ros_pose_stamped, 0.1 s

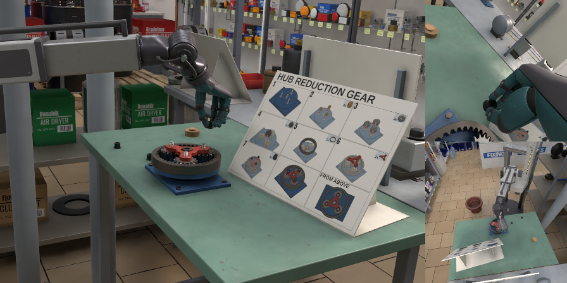R 742 299 127, 0 1 -100, 60 80 1, 7, tips 16 37 121, 22 63 123, 4 56 122, -12 54 120, -28 56 107. Base. Camera 982 -986 480, -17 94 -30, 98 19 5
pose: {position: {x: 0.7417, y: 0.2993, z: 0.1275}, orientation: {x: 0.319, y: 0.948, z: 0.004, w: 0.001}}
gripper: {position: 0.0075}
thumb: {thumb_x: 0.0156, thumb_y: 0.0368, thumb_z: 0.1215}
index: {index_x: 0.0216, index_y: 0.0631, index_z: 0.1228}
middle: {middle_x: 0.0043, middle_y: 0.0555, middle_z: 0.1224}
ring: {ring_x: -0.0124, ring_y: 0.0540, ring_z: 0.1197}
little: {little_x: -0.0280, little_y: 0.0564, little_z: 0.1074}
base: {forward: 0.0000, left: 0.0000, turn_left: 0.000}

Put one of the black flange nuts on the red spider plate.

pose: {position: {x: 0.7411, y: 0.2631, z: 0.1242}, orientation: {x: 0.343, y: 0.939, z: -0.001, w: 0.003}}
gripper: {position: 0.0000}
thumb: {thumb_x: 0.0181, thumb_y: 0.0509, thumb_z: 0.1163}
index: {index_x: 0.0207, index_y: 0.0516, index_z: 0.1198}
middle: {middle_x: 0.0047, middle_y: 0.0522, middle_z: 0.1204}
little: {little_x: -0.0279, little_y: 0.0569, little_z: 0.1075}
base: {forward: -0.0002, left: 0.0001, turn_left: 0.000}
